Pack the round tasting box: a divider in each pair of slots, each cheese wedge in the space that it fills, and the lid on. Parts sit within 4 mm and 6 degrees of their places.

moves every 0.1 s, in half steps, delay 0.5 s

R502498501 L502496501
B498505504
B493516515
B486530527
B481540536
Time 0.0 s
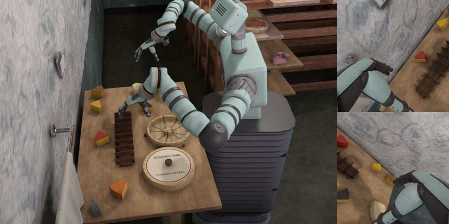C539 R468710609500600500400500503081t513490603i518589604m503590605e513669680 L461709500500600500600500497080t513510603i518411604m503410605e529686444

B479544540
B480541537
B485531528
R494502519 B492516515
hold
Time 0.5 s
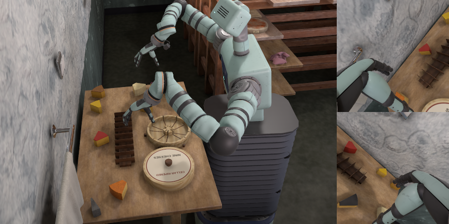C539 R469711595501600499400501497081t513490603i518589604m503590605e511669670 L468709486501600499600499503080t513510603i518411604m503410605e538686434

hold
hold
hold
hold
hold
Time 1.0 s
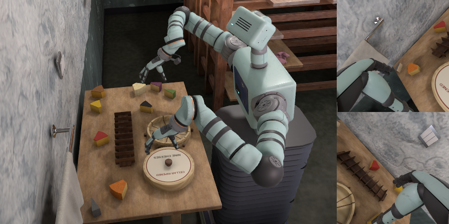C539 R477710563500600501401500487081t513490603i518589604m503590605e510670643 L487709455500600501599500513080t513510603i518411604m503410605e562686412

hold
hold
hold
hold
R503504499 L503504499
